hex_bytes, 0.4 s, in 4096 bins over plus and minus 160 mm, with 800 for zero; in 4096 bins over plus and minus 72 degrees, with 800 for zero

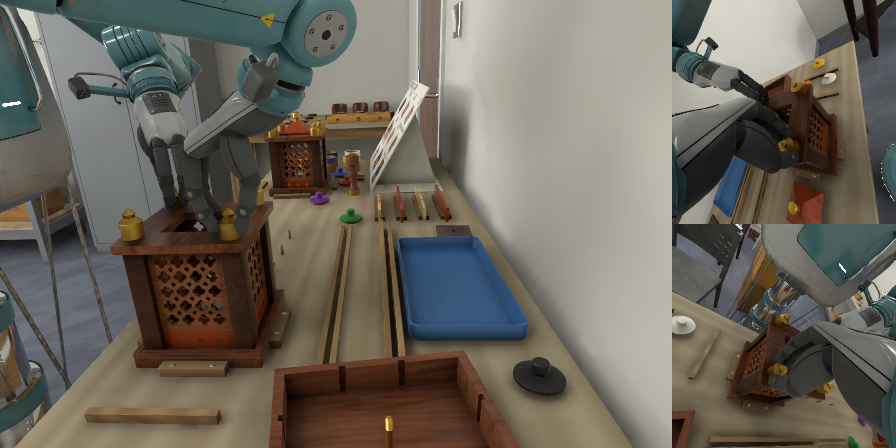R -125 153 453, 0 100 0, -91 -1 42, 17, tips 16 31 124, 23 63 125, 5 63 125. L -231 157 574, 0 100 1, -57 -1 82, 17, tips 15 -31 124, 23 -63 125, 6 -63 125. Base. Camera 1153, -2 34 94, 100 5 0

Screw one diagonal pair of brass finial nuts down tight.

7FF80280380F804A32FA6800800800800800800800800800800800800800800800FB6800800800800800800800800800800800800
